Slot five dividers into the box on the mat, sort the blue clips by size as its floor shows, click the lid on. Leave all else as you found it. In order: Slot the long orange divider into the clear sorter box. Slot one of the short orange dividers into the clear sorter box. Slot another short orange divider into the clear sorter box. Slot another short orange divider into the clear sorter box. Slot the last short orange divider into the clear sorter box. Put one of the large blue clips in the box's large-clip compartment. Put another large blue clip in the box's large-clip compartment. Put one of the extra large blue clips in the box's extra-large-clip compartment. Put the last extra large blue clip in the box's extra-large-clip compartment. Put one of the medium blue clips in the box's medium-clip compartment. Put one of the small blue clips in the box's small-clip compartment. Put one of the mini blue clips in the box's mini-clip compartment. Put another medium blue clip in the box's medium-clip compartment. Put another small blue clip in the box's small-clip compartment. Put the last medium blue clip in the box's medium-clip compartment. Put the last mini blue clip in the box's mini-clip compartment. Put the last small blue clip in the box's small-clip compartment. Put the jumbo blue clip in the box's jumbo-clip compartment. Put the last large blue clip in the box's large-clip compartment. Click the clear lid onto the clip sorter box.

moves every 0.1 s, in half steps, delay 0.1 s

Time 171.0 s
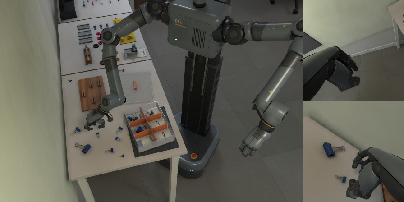C548 R416835501500600500400500491016t517524608i526569609m506544575r487540567e442740581 L604782429500600500574500568015t517469623i525437625m506437625r487459567e656683507

R498548504500502500500
R501544503500502500500
R502532501
R502524501
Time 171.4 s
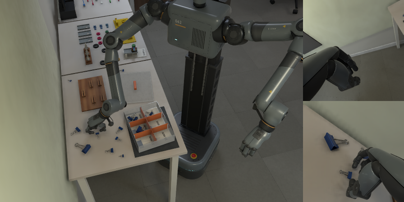C548 R416845502500600500400500492016t517524608i526569609m506544575r487540567e446746578 L603782428500600500574500568015t517469623i525437625m506437625r487459567e656683507

R500514500
R500506500
Rt501500500
hold
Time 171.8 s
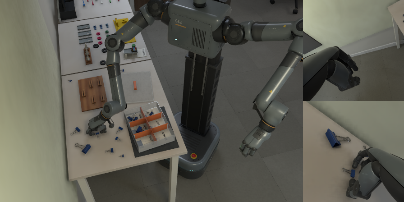C548 R416847502500600500400500492016t517524607i526569609m506544575r487540567e447747578 L604782429500600500574500568015t517469623i525437625m506437625r487459567e656683507

hold
Rt500505500i499495500
hold
hold
Ri500496501
